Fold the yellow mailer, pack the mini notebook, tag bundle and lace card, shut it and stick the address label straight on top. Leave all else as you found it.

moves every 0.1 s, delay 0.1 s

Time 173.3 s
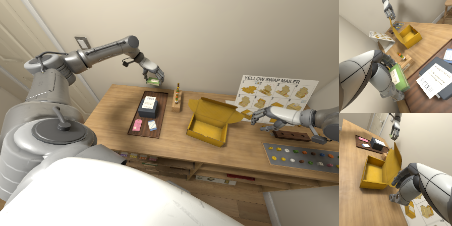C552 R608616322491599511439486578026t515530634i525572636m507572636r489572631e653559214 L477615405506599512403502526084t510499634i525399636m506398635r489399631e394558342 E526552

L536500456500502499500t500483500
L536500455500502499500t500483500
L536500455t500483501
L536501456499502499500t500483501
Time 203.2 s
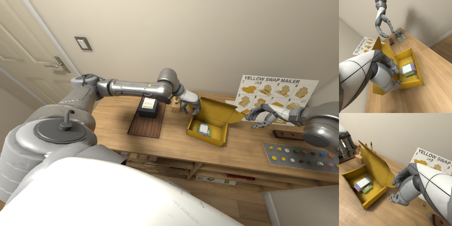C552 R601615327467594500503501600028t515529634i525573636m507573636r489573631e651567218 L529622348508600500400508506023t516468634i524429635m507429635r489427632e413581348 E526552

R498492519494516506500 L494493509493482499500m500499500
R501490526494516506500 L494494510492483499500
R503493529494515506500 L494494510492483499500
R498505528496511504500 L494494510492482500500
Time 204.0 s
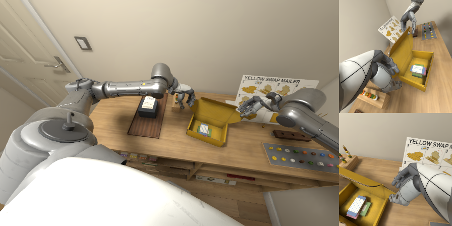C552 R597620344455589502534515593028t515529634i525573636m507573636r489573631e646577236 L524618356514597481412504454027t515471634i525428635m507427635r489427632e407584343 E526552

L497493509492482500500
L499494511492482499500
L501493513492483499500
L505492515492483500500
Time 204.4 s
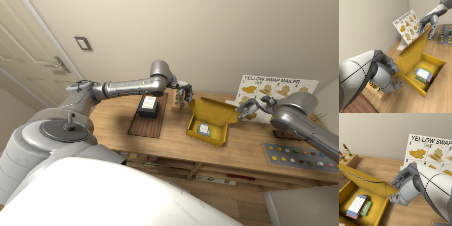C552 R596622344456590502534515593028t515529634i525573636m507573636r489573631e645580236 L524615360521594474427498432027t515471634i525428635m507427635r489427632e408586343 E526552

L508491518493482500500
L512491519493482499500
L514494519493483499500
L518506514494488500500
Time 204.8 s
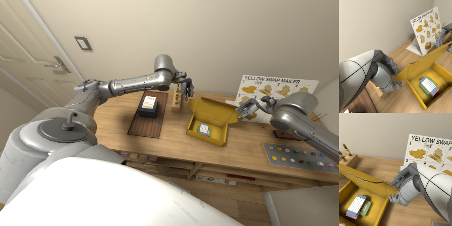C552 R596622344456590502534515593028t515529634i525573636m507573636r489573631e645580236 L529612369530590469449488415027t515471634i525428635m507427635r489427632e416588346 E526552

L521518508497493500500
L518526499
R499499499 L512525493e511516496
Re500498502 L505516493e505509497
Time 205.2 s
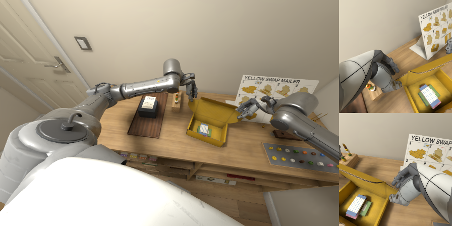C552 R596622344456590502534515593028t515529634i525573636m507573636r489573631e645580236 L537621370532589468454485412027t515471634i525428635m507427635r489427632e423594346 E526552

L501505496
R499499499
Rt500502500i500498500m500498500r500499500 L499499499500499500500t500498500i500501500m500501500r500503500
Rt501505500i500495500m500494500r500495500 Lt501495500i500504500m500505500r500506500
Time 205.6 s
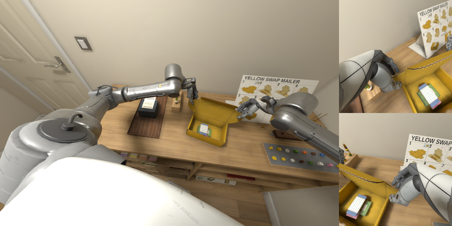C552 R596622344456590502534515593027t515529634i525572636m507572636r489573631e645580236 L537623370532589469455485412027t515471634i525428635m507428635r489428632e424595345 E526552

Ri500495500 Lr500506500
Rt501504500i500494500m500494500r500495500 Lt501496500i500504500m500505500r500506500
Rt501503500i500494500m500494500r500495500 Lt501496500i500504500m500505500r500506500
Rt501503500i500494500m500494500r500495500 Li500504500m500505500r500506500
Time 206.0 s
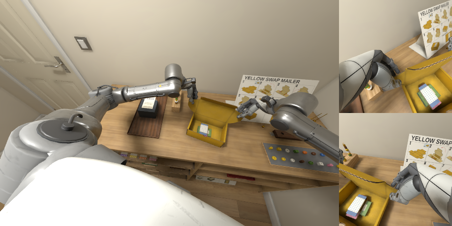C552 R596622344456590502534515593015t516534634i525566636m507566636r489568631e645580236 L537622370532589469455485412017t516465634i525432635m507433635r489435632e424595345 E526552

Rt501503501i500494500m500494500r500495500 Lt501497500i500504500m500505500r500506500
Rt501504501i500494500m500494500r500495500 Lt501497500i500504500m500505500r500506499
Rt501504500i500494500m500494500r500495500 Lt501496500i500504500m500505500r500505499
Rt501506499i500495499r500495500 Li500504500m500505500
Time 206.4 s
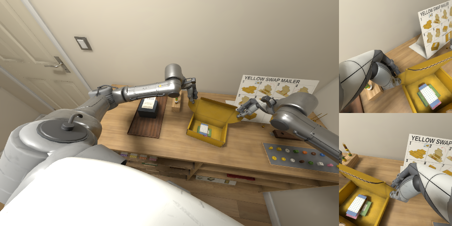C552 R596622344456590502534515593002t517539635i525558636m507557636r489560631e645580236 L537622370532589469455485412006t517461634i525438635m507440635r489443631e424595345 E526552

Rt501506499m500498499r500495500 Li500505500m500505500r500501500
Rt501507498i499496498m500497498r500494500 Lt500501500i500505500
Rt502516494i498491497m499494497r500494500 Lt500499500m500501500
Rt503525490i497486495m499492496r500496498 Lt501489497i499503498m499503498r500501499
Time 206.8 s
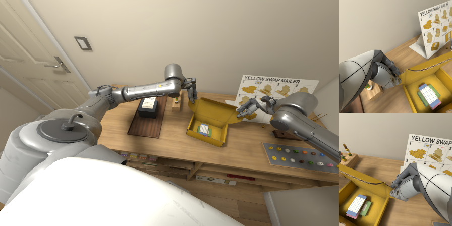C552 R596622344456590502534515593000t517540635i525556635m507556636r489555632e645580236 L537622370532589469455485412002t517462635i525443636m507444636r489444631e424595345 E526552

Rt503526489i497486494m499492496r500495498 Lt502479493i498507496m499505497r500502499
Rt503527489i496486494m499492496 Lt503474489i497511494m499507496r500503499
Rt503526489r500497498 Lt502476490m500508496
Rt503526489r500496498 Lt502477490i498512495m500509496
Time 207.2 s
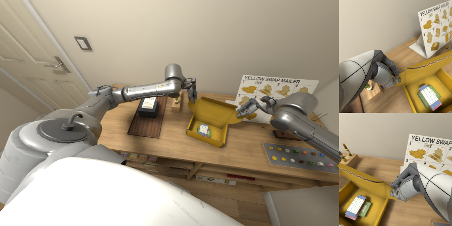C552 R596622344456590503534514593000t517541634i523555636m506555635r488553631e645580236 L537623370532589469455485412000t517457634i524443634m506444635r489445631e424595345 E526552

Rt502526489i499485493 Lt502477491i498513495r500503499
Rt502526489i499485493r500497499 Lt502477491
Rt502526489 Lt502477490
Rt502526489i496487494 Lt502477490
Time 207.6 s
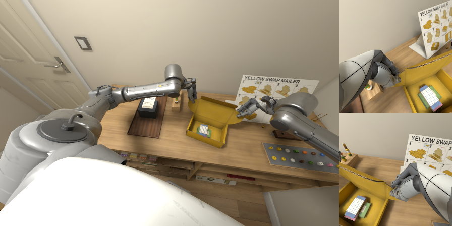C552 R596622344456590503534514593000t517541634i525555635m505555635r488554631e645580236 L537622370532589469455485412000t517458634i523444635m507444636r489445631e423595345 E526552

Rt502526489i497486494r501496498 Lt502477490r500503499
Rt502526489 Lt501477490
Rt502526489 Lt501477490
Rt502526489 Lt501477490
Rt502526489r500497498 Lt501477490i499512495
R499499498500501500500t501526489 L499499498500499500500t501477490
R498499495500507500500t501526489 L498499496500494500500t501477490r500503498
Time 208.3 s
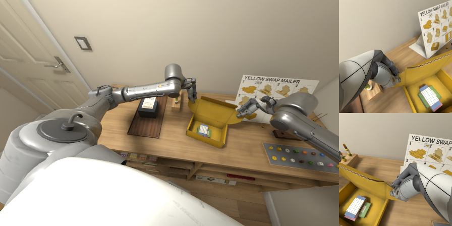C552 R596622344456590503535514593000t517541634i525555636m505555635r489554631e645580236 L537622370532589469455486412000t517458634i524444635m507444636r488445631e423595345 E526552

R496499492500513500500t501526489r500497499 L497499493499487500500t501477490
R495500490499517500500t501526489 L496499491499484500500t501477490i498511495
R495499490499517500500t501526489 L496499490499484500500t501477490
R495500491499517501500t501526489r500496498 L497499491500484500500t500477490r501503499
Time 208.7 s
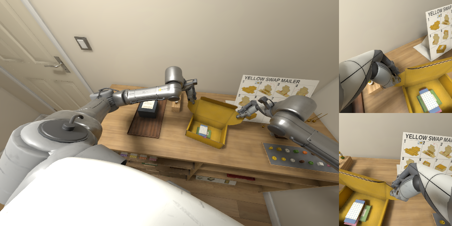C552 R595622341457589511552515584000t517541634i525555635m506555635r489554631e644584234 L536622367537589474472485405000t517458634i524444635m507444636r488445631e425600343 E526552

R495500492500517501500t501526489 L497500491499483500500t500476490
R495500493499518502500t501526489m500493497 L498500492498482500500t500476490m499509495
R495500494499519503500t501526489i497487494e493511508 L499500492497482499500t500476490i498510495
R495500494498519503500t501526489 L500500493496482499500t500476490
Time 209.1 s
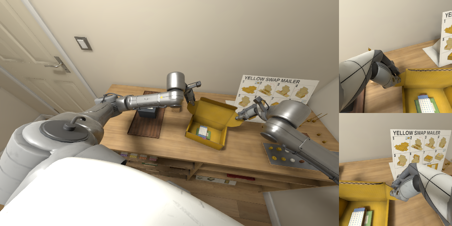C552 R593622339459589521571517568000t517541634i525555635m506555636r489555631e641590235 L535622365543589483496483401000t517458634i524444635m507444635r489444631e430605341 E526552

R495500495498519503500t500526489 L500500493496481499500t500476490e518510497
R494501495498518504500t500526489r500496498 L500500493496481499500t500476490i499509496
R494501495499518504500t500526489 L500501493496482499500t500476490
R494501496499517505500t500526489r500497499 L500501493496483498500t500476490m499508496
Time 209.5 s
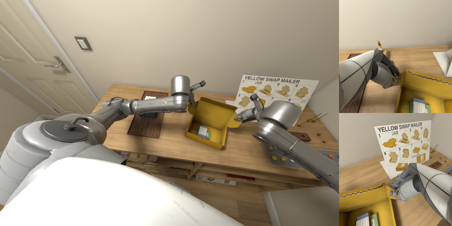C552 R592622337461587529584521549000t517541634i524554635m506555636r489554631e639593238 L535622363548587490519479404000t517459634i524445634m507444635r489445631e435609339 E526552

R494501496500515505500t500526489 L501501493496485496500t500476490i498508497
R494502496500513505500t500526489 L501502493497486496500t500476490
R493502497501513505500t500527489 L501502492497487496500t500476490
R493502497501513505500t500527489 L502502492497487496500t500475489e513510492
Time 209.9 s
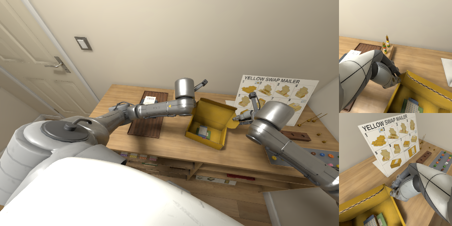C552 R590623336463585538592528528000t517540635i524554635m506555635r488554631e634600242 L536623361553584498540472413000t517459634i524444635m506444635r489445631e442615335 E526552

R492502497501513505500t500527489 L502502493497487496500t500475489e513509492
R492502497502512504500t500527489r500498499 L502502493498488495500t500475489e511510491
R492503497504511503500t500527489 L502503492500489495500t500475489
R491503496505510503500t500527489e491512499 L502503491501490494500t500475489
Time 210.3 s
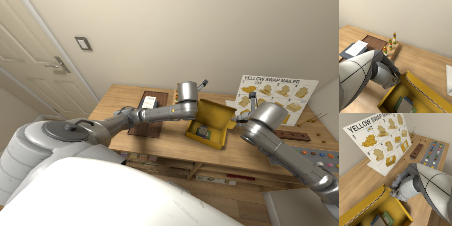C552 R588623335466582546594532513000t517540635i524554635m506555635r488553630e630604243 L536623359558582505552468421000t517459634i524444635m506444635r489446631e446618332 E526552

R491504496506509503500t500527489i498488495r500499500 L502504491501490494500t500474489r500502499e502505495
R491505496507509503500t499527489 L502504491502491494500t500474489e499502498
R490505496507508502500t499528489 L502505491504492494500t500474489e499503497
R490505497508508501500t499528489 L503505491504492493500t499474489r500501500e498503496
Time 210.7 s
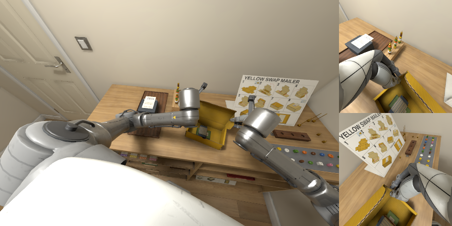C552 R586624334473576559594534500000t517539635i526555635m506556635r488554631e626611242 L537624356562576518562466429000t517460634i524444635m506443635r489446630e447621330 E526552

R490506497508507501500t499528488 L503506491505493493500t499474489e498502498
R490507496509506501500t499528488e484522490 L502507490506494493500t499474489m500510496e498509490
R491508495511506500500t499528488e478528484 L501508489507494492500t499474489e499518479
R491508494512506499500t499528488e474530480 L501508489508494492500t499474489m500510496r500502499e500522471
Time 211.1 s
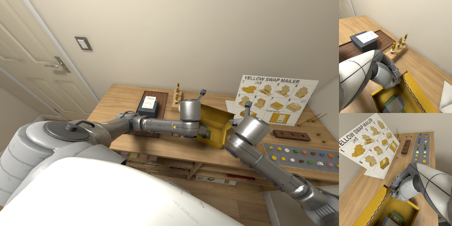C552 R584625332480571568594533493000t517539635i526555635m506556636r488554631e622616240 L536625353564570531567467433000t517460634i524444635m506443635r489445631e446622328 E526552

R491509494512505499500t499528488e474528479 L501508490508495492500t499474489e499522469
R492509494512502498500t499528488m500492496e477524475 L501509491509498493500t499474489e493520470
R493510494512500497500t499528488e481521470 L500509491510500493500t499474489e488518471
R493510494512499496500t499528488e482519468 L499510491511501493500t499474489i499508496e484516471
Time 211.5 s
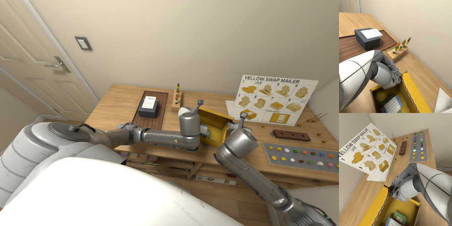C552 R582628329490558581595530490000t517539635i526554635m506556636r488554631e610629229 L536628350567558546570470435000t517460634i524444635m507442635r489445631e445633314 E526552

R493510494512498496500t499528488e482517466 L499510490511501494500t499474489e485515470
R494510494512498496500t499528488e482515465 L499509490511498496500t499474489e492515469
R494510494512497496500t499528488e482513466 L500509491512495498500t499474489i498508497e500514468
R495511494511497496500t499528488e482511467 L500510491512493499500t499475489e504514468
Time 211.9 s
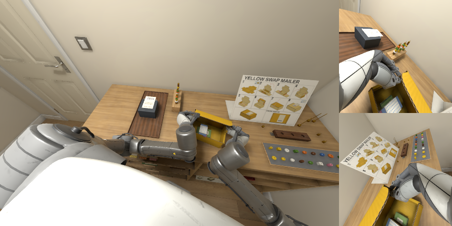C552 R581631326494545589597524494000t517539634i526554635m506557636r488555631e602636216 L535631347568546557571477433000t517459634i525444634m507443635r489445631e442639301 E526552

R495511494511497496500t499528488e482510468 L500510491512493499500t499475489e505512468
R495511494511498496500t499528489m500492497e482508469 L500510492512493499500t499476490m499510495e506511469
R495510495510498496500t499528489e483506472 L500509493512493499500t498476490e506509472
R496507497507497498500t499528488e490503481 L500506495t498476490e504505483
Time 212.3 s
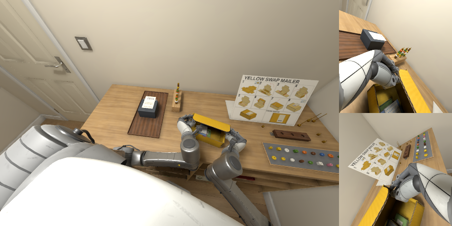C552 R580635324496532594599517498000t517539635i526554635m507556636r488555631e594639205 L534635345561535571578488439000t517458634i525443635m506443635r489445631e444644288 E526552

Rt499528488 L501503498503499500500t498477490i498509496e502502494
Rt499528488i496487494 Lt498477490
Rt499528488 L501500500t498477490
Rt499522492i497491496m499494498 Lt498477490
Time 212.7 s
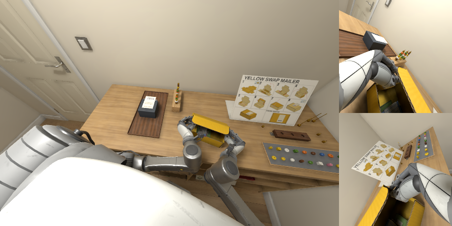C552 R579636324496529596599516500000t517539635i526554635m507556636r488555631e592640203 L534635344559531575580491441000t517458634i525443635m506444635r489445631e445644287 E526552

Rt499508498i499497499m500498499r500499500 Lt498477490
Rt500499500i500501500m500501500r500501500 Lt498477490
Lt498477490
Ri500501500m500501500r500501500 Lt498477490
Rt500500499i500501500m500501500r500501500 Lt498477490
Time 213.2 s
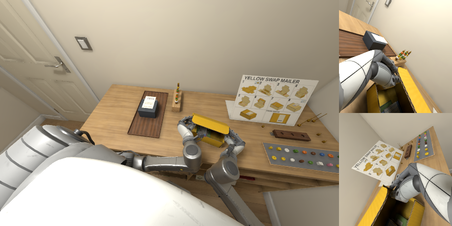C552 R579635324495528596599516500004t516537635i527556636m507558636r488556631e593640202 L534635344559531575580491441000t517458634i525443635m506444635r489445630e445644286 E526552

Rt500498500i500503500m500503500r500503500 Lt498477490
Rt499494500i500509500m500509500r500509500 Lt498477490
Rt499492500i499517500m500513500r500515499 Lt497477490
Rt499495499i498512499m500510499r500512500 Lt497477490
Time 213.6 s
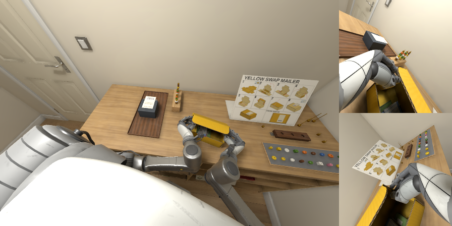C552 R579636324494528596599516501010t516535635i527560636m507562636r488560631e593640202 L534635344559531575580491441000t517458634i525443635m506444635r489445631e445644287 E526552

Rt500499500i499504500m500504500r500505500 Lt497477490
Rt500502500m500499500 Lt497477490
Ri500498500 Lt497477490
Lt497477490
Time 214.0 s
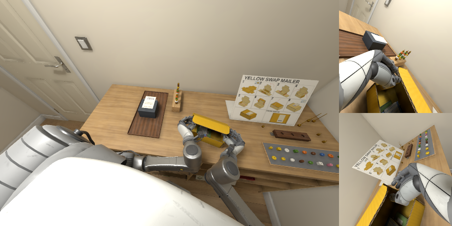C552 R579636324494528596599516502024t515530634i525571636m507571636r488571631e593640202 L534635344559531575580491440000t517458634i525443635m506444635r489445631e445644287 E526552

R499499497 Lt497477490
R495499490e488503489 Lt497477490
R491499482e477506478 Lt497477490i498509497
R489500476e472505471 Lt497477490
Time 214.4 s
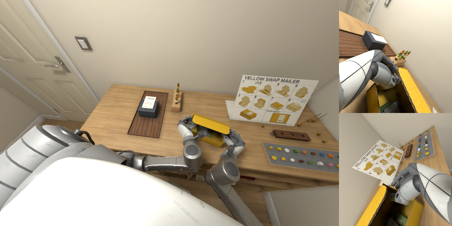C552 R578636322494529596599516502021t515532634i525570635m507569636r488571631e591640200 L534635344559531574580491440000t517458634i525443635m506444635r489445631e445644286 E526552

R491500475500500499500t500498500i500502500m500502500r500501500e477502470 Lt497477490
R506497480496495496500t499495500i500505500m500505500r500505500e504494476 Lt497477490
R522493487491490492500t499492500i500508500m500508500r500508500e534485485 Lt497477490
R529489494488488490500t498490500i500510500m500510500r500510500e550478494 Lt497477490
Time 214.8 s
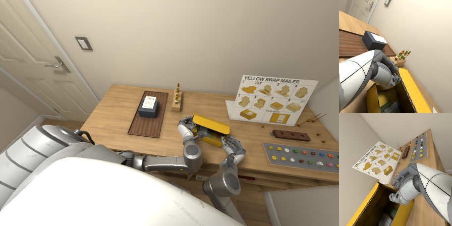C552 R578635313491533594599512506028t515528634i525573635m507573636r488574631e590638187 L534635344559531574580491440000t517458634i525444635m506444635r489445631e446644287 E526552

R527487498488488490500t498489500i500511501m500511500r500511500e550476503 Lt497477490
R519484504488488490500t498489499i500511500m500511499r500511500e547477512 Lt496477490
R513482509488488490500t498489500i500511500m500511500r500511500e544478521 Lt496477490
R509481513488488490500t499493500e541478528 Lt496477490
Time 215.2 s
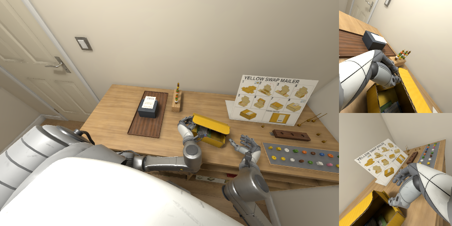C552 R587631312482549585598502520052t513517634i525585636m507585635r488586631e605631189 L534635344559531574580491440000t517458634i525443635m506444635r489445631e444644287 E526552

R508480515488488490500e539476532 Lt496477490
R507479516488488490500e538473534 Lt496477490
R507479516488488490500e536470535 Lt496477490
R507479515488488490500e533468534 Lt496477490
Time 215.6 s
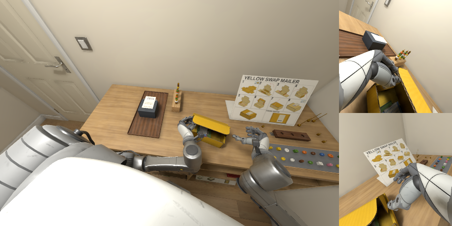C552 R591623319475568569591492540066t512510634i525592636m507592636r488593631e626617205 L534636344559531574580491440000t517458634i525443635m506444635r489445631e445644287 E526552

R506480516488488490500e530466534 Lt496477490
R503481515488488490500e526466534 Lt496477490
R500483513488488489500e522468533 Lt496477490
R493486511488488490500e516472534 Lt496477490
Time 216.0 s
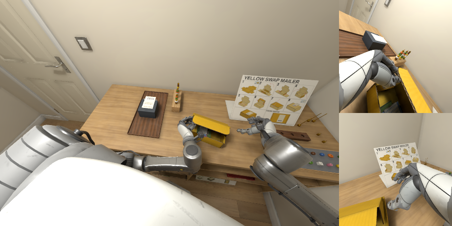C552 R593616324475582551581488557066t512510634i525592636m507592636r488593631e637604218 L534636344559531575580491440000t517458634i525443635m506444635r489445631e444644286 E526552

R487488509488488490500e510476536 Lt496477490
R480491507488488490500e506480537 Lt496477490
R475494505488488490500 Lt496477490
R473496504488488490500 Lt495477490
